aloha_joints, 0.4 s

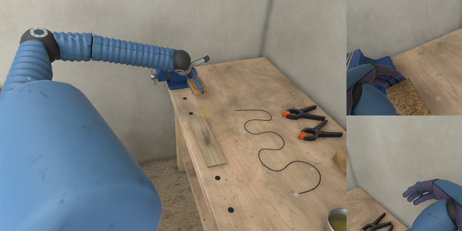R joints 65 57 -29 111 62 -64 75, 802 -326 281, 36 67 -65, 92 -36 13, 116, tips 15 -27 139, 23 111 142, 6 111 142, -11 112 137. L joints 120 44 -122 96 58 -57 120, 917 283 69, 31 -31 -90, -70 -72 0, 106, tips 15 14 142, 23 -108 142, 6 -108 142, -10 -107 137. Torso joints 232. Camera 28 -204 704, 63 46 -63, 55 -83 -4
[2.098, 0.773, -2.122, 1.670, 1.013, -1.000, 2.102, 0.92, 0.015, 0.014, 0.142, 0.023, -0.108, 0.142, 0.006, -0.108, 0.142, -0.010, -0.107, 0.137, 1.134, 0.994, -0.501, 1.929, 1.079, -1.124, 1.307, 1.00, 0.015, -0.027, 0.139, 0.023, 0.111, 0.142, 0.006, 0.111, 0.142, -0.011, 0.112, 0.137, 0.232]

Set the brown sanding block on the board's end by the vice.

[2.126, 0.793, -2.118, 1.821, 0.972, -1.080, 2.201, 0.79, 0.014, 0.003, 0.144, 0.023, -0.097, 0.143, 0.006, -0.102, 0.142, -0.011, -0.102, 0.137, 1.130, 0.995, -0.502, 1.930, 1.078, -1.122, 1.307, 1.00, 0.015, -0.027, 0.139, 0.023, 0.111, 0.142, 0.006, 0.111, 0.142, -0.011, 0.111, 0.137, 0.234]
